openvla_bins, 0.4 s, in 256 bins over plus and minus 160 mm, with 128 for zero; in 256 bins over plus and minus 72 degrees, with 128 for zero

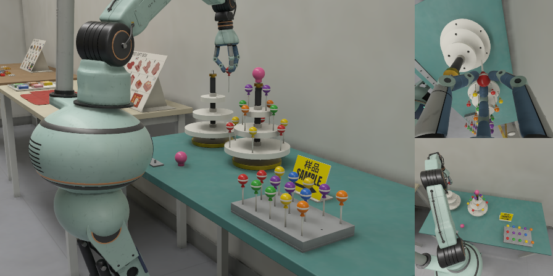R 84 -270 1917, 9 98 18, 95 -3 -31, 21, tips 0 -19 146, 16 9 146, -17 9 147. Base. Camera 499, 0 -97 -24

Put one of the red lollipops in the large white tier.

125 175 185 127 120 125 12 128 128 128 128 128 128 128 128 128 128 128 128
